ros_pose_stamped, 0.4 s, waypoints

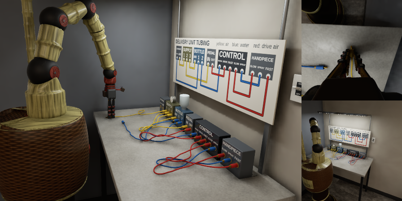R 375 394 22, -1 1 -100, -7 100 1, 13. Base. Camera 128 -1084 516, 32 91 -26, 94 -33 2
pose: {position: {x: 0.3747, y: 0.3935, z: 0.0221}, orientation: {x: 0.035, y: -0.999, z: -0.005, w: 0.003}}
gripper: {position: 0.0134}
base: {forward: 0.0000, left: 0.0000, turn_left: 0.000}

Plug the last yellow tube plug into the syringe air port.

pose: {position: {x: 0.3743, y: 0.3938, z: 0.0214}, orientation: {x: 0.035, y: -0.999, z: -0.005, w: 0.003}}
gripper: {position: 0.0287}
